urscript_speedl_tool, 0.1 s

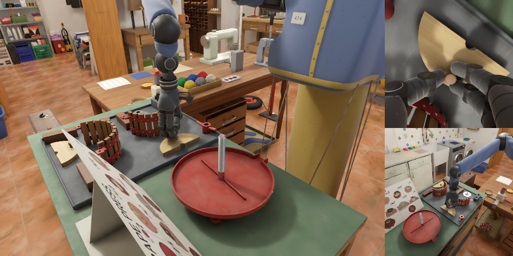R -91 472 807, 0 100 -1, -36 -1 -93, 6, tips 0 -16 177, 15 12 178, -15 12 178. Base. Camera 520, -2 49 87, 100 4 0

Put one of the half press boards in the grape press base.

speedl(in_tool([0.000, 0.000, 0.000, 0.00, 0.00, 0.00]), a=5)
rq_move(255)
set_thumb([0.000, 0.043, -0.021])
set_index([0.000, -0.029, -0.016])
set_middle([0.000, -0.029, -0.016])
set_base([0.000, 0.000, 0.00])
